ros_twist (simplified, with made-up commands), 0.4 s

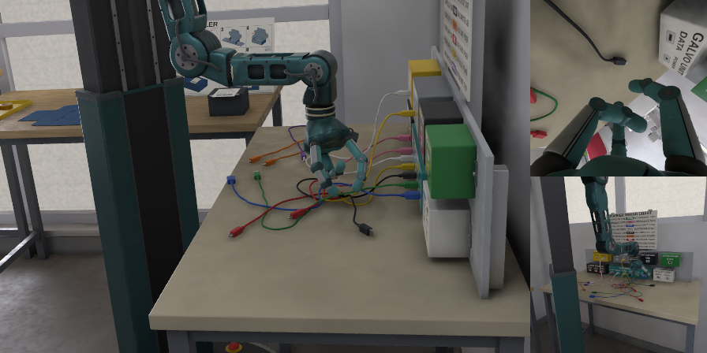R 441 108 82, 59 -26 -77, 70 -31 64, 38, tips 0 30 107, 23 13 152, -22 13 152. Base. Camera 1286 -814 554, -72 62 -33, 67 74 -7

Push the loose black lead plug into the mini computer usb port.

twist: {linear: {x: 0.066, y: 0.046, z: -0.003}, angular: {x: 0.00, y: 0.01, z: -0.29}}
gripper: {position: 0.037}
thumb: {thumb_x: 0.000, thumb_y: 0.000, thumb_z: 0.000}
index: {index_x: 0.000, index_y: 0.000, index_z: 0.000}
middle: {middle_x: 0.000, middle_y: 0.000, middle_z: 0.000}
cmd_vel: {linear: {x: 0.000, y: 0.000}, angular: {z: 0.000}}
